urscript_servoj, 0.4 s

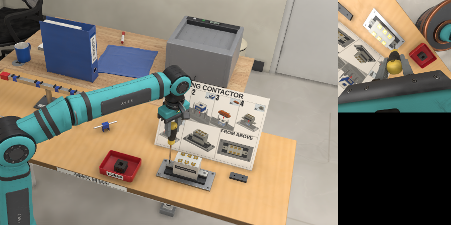R joints 37 1 88 0 91 -100, 544 -360 215, 0 0 -100, -89 45 0, 31. Camera -531 -771 1230, 72 29 -63, 41 -91 6
servoj([0.6386, 0.0128, 1.5369, -0.0030, 1.5893, -1.7469])
rq_move(183)

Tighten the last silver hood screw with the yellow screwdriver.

servoj([0.6399, 0.0126, 1.5414, 0.0022, 1.5895, -0.6582])
rq_move(205)
